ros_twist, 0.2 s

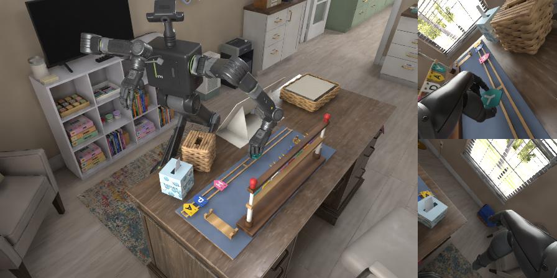R 429 76 1148, 0 0 -100, 100 0 0, 96, tips 15 -12 123, 21 106 124, 4 106 125, -13 107 122, -28 104 102. L 221 574 858, 1 0 -100, -95 31 0, 26, tips 15 -19 124, 16 -74 126, 7 -44 68, -10 -40 60, -21 -40 54. Base. Camera 1325 866 1838, -70 -35 -62, -43 90 -1

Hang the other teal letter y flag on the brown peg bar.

right_twist: {linear: {x: 0.000, y: -0.002, z: 0.000}, angular: {x: 0.00, y: 0.00, z: 0.00}}
right_gripper: {position: 0.096}
right_thumb: {thumb_x: 0.000, thumb_y: 0.000, thumb_z: 0.000}
right_index: {index_x: 0.000, index_y: 0.000, index_z: 0.000}
right_middle: {middle_x: 0.000, middle_y: 0.000, middle_z: 0.000}
right_ring: {ring_x: 0.000, ring_y: 0.000, ring_z: 0.000}
right_little: {little_x: 0.000, little_y: 0.000, little_z: 0.000}
left_twist: {linear: {x: 0.188, y: 0.090, z: 0.140}, angular: {x: 0.97, y: -0.31, z: 0.00}}
left_gripper: {position: 0.011}
left_thumb: {thumb_x: 0.000, thumb_y: 0.000, thumb_z: 0.000}
left_index: {index_x: 0.000, index_y: 0.000, index_z: 0.000}
left_middle: {middle_x: 0.000, middle_y: 0.000, middle_z: -0.009}
left_ring: {ring_x: 0.000, ring_y: -0.004, ring_z: -0.007}
left_little: {little_x: -0.001, little_y: -0.004, little_z: -0.006}
cmd_vel: {linear: {x: 0.000, y: 0.000}, angular: {z: 0.00}}
